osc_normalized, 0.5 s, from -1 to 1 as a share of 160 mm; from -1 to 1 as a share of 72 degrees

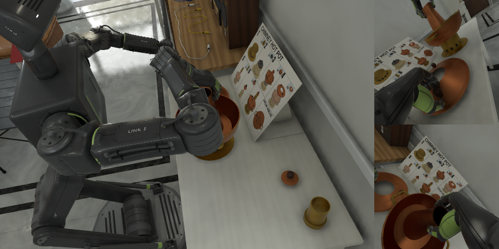R 434 15 968, -2 -1 -100, 99 14 -2, 47, tips 16 16 124, 22 78 126, 3 80 126, -13 72 121, -27 74 109. L 443 329 756, 14 -29 -95, -43 85 -32, 35, tips 15 -22 124, 21 -72 126, 4 -72 125, -12 -73 122, -28 -75 109. Base. Camera 282 -697 1623, 7 68 -73, 95 -26 -15

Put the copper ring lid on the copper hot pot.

[-0.002, 0.001, -0.022, 0.000, 0.000, 0.000, 0.08, -0.011, -0.274, 0.100, 0.010, 0.159, 0.038, -0.007, 0.109, 0.031, -0.006, 0.038, 0.011, 0.000, 0.007, 0.000, 0.004, -0.001, -0.006, 0.000, 0.000, 0.000, 0.48, 0.001, -0.031, -0.002, 0.000, 0.039, 0.000, 0.000, 0.031, 0.000, 0.000, 0.032, 0.000, 0.000, 0.030, -0.001, 0.000, 0.000, 0.000]
